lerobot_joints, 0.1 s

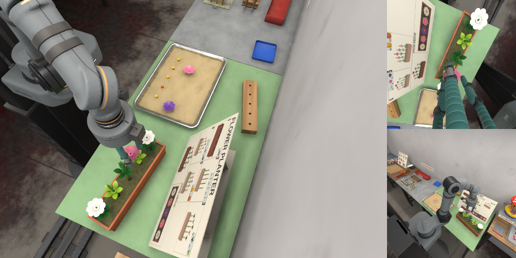R joints 23 -1 6 122 -16 60 -9, 459 -162 225, 1 0 -100, -49 -87 0, 49. Torso joints 778. Base. Camera 715 -353 871, -15 45 -88, 93 37 3
{"j1.pos": 22.7, "j2.pos": -0.9, "j3.pos": 6.4, "j4.pos": 122.0, "j5.pos": -15.9, "j6.pos": 59.8, "j7.pos": -8.8, "grip.pos": 38, "t1.pos": 778.4, "forward.pos": 0.0, "left.pos": 0.0, "turn_left.pos": 0.0}

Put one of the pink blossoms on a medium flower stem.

{"j1.pos": 21.1, "j2.pos": -1.1, "j3.pos": 5.0, "j4.pos": 125.1, "j5.pos": -15.3, "j6.pos": 57.9, "j7.pos": -6.4, "grip.pos": 32, "t1.pos": 778.3, "forward.pos": 0.0, "left.pos": -0.2, "turn_left.pos": 0.0}
